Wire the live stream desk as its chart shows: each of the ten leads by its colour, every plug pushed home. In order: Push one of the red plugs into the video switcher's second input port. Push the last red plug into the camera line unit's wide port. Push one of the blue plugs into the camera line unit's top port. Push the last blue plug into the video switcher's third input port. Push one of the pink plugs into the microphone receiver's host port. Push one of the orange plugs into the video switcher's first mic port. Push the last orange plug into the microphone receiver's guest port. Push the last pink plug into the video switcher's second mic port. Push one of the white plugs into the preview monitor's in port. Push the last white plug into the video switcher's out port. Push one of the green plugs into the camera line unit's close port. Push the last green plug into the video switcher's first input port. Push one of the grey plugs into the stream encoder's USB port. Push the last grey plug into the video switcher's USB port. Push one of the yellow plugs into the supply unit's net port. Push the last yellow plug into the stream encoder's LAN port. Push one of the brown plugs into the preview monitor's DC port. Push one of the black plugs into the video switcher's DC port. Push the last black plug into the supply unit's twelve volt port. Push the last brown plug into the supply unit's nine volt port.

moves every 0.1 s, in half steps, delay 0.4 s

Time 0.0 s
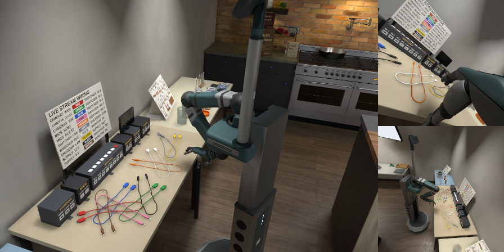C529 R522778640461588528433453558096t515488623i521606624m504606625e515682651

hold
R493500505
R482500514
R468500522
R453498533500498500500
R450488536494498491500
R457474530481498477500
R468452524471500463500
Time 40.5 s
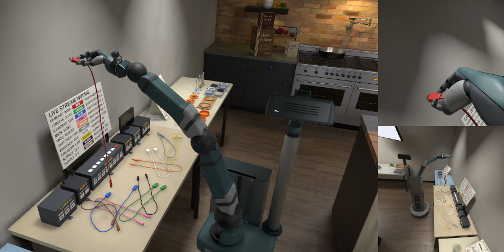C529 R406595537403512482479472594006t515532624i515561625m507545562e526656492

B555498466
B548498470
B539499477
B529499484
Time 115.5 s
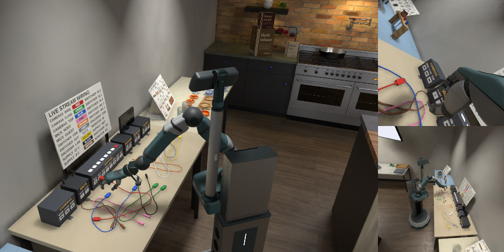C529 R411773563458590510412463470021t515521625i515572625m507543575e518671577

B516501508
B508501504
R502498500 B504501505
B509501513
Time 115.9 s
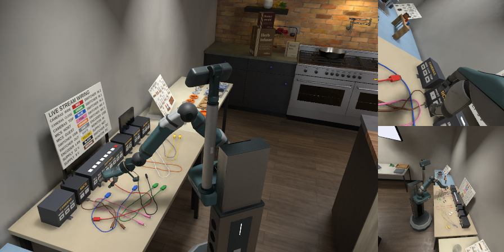C529 R406773567458590507414463464021t515521625i515572625m507543575e512671588

B520501527
R498500502 B531502538
B540502547
R502500498 B548503556
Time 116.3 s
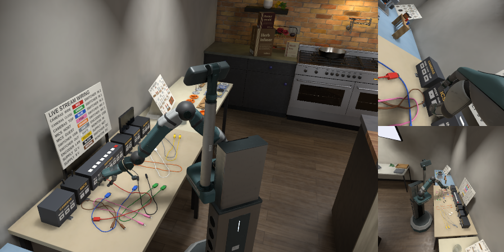C529 R404773569458590507415463463021t515521625i515572625m507543575e510671592

B554503564
B558504569
R500500498 B559504573
B558504573
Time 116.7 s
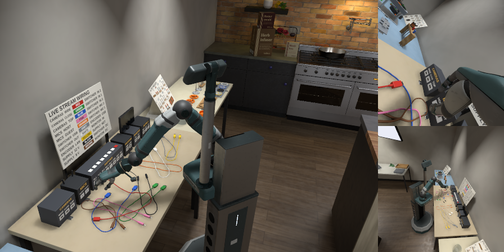C529 R402772561457590502420463453021t515521625i515572625m507543575e505671596

B555504568
R500500500 B551503562
B544502552
R500500500 B535502543
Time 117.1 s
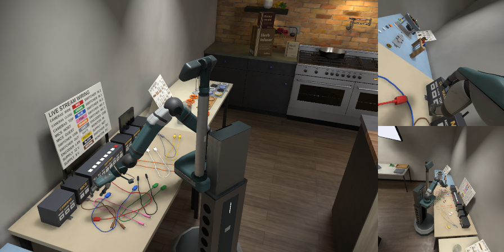C529 R400772547458590492431463437021t515521625i515572625m507543575e493671603

B524501530
B513501515
R500500502
hold
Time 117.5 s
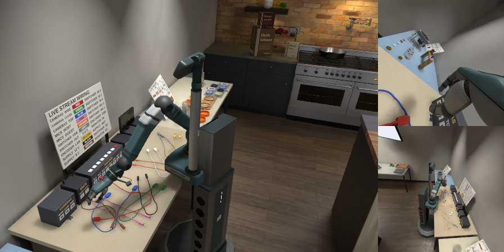C529 R400773535460590485445463425021t515521625i515572625m507543575e481671607

hold
hold
hold
hold
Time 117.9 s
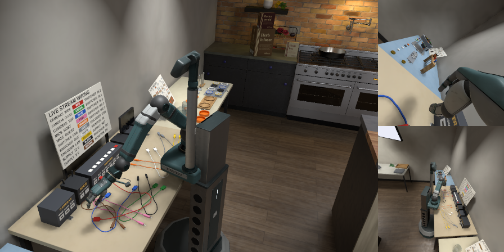C529 R400773531461590482449463423021t515521625i515572625m507543575e476671608

hold
hold
hold
R513510504512490510500 B500500500
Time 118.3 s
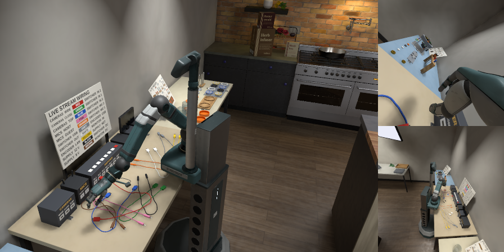C529 R400773531461590482449463422021t515521625i515572625m507543575e477671608

R526524509525476524500
R541540515538462540500
R555554520548452550500
R557560522550450552500
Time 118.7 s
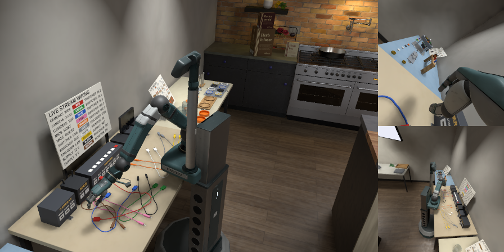C529 R401773531461590482449463422021t515521625i515572625m507543575e477671608

R551560521546454548500
R533550514531468533500
R518536507517484515500
R507520503507494505500
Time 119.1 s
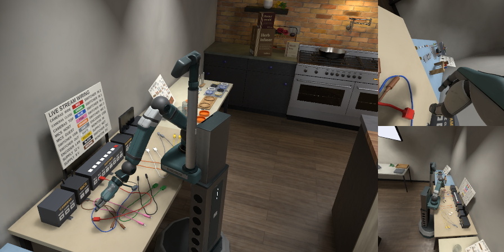C529 R408780534441580492480477405021t515521625i515572625m507543575e478672605

hold
hold
hold
R475510499500504500500
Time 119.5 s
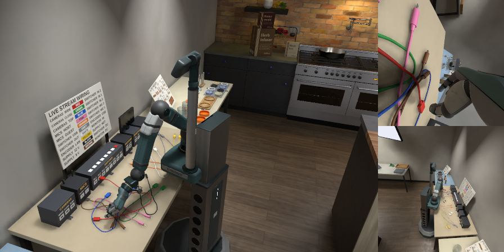C529 R415791537424565493508499400021t515521625i515572625m507543575e477676601

R451524499500508500500
R441538499502508498500
R443542500502508498500
R464534501
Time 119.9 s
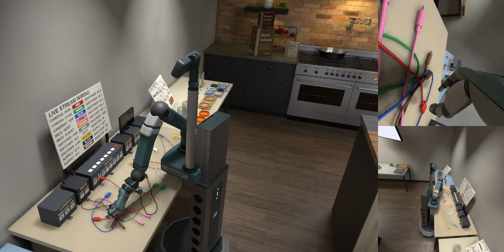C529 R415792538424564494508500400021t515521625i515572625m507543575e477676600

R484522501
R496510501
R500504500
hold
